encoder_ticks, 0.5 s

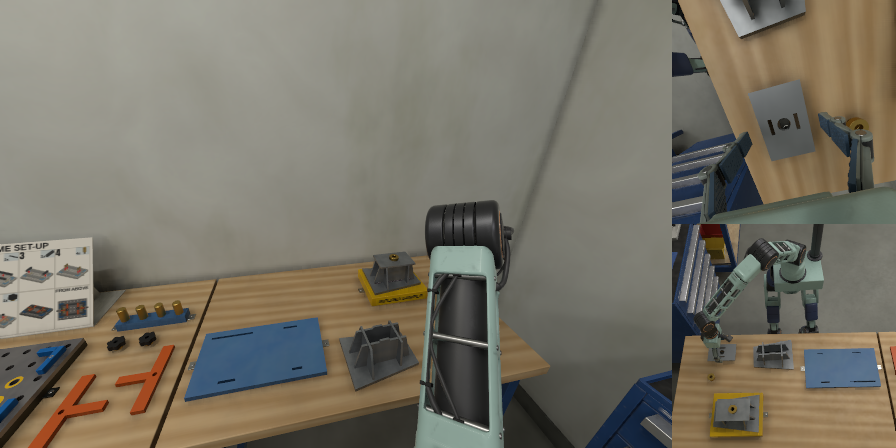R joints 28 44 -25 84 20 57 -145, 438 -394 909, 0 0 -100, 100 -5 0, 112. Torso joints 339. Base. Camera 9 112 1510, 88 -23 -41, -25 -97 0
2362,2544,1765,3004,2276,2697,403,112,339,0,0,2048

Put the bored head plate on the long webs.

2371,2570,1780,3018,2284,2649,397,72,340,0,0,2048
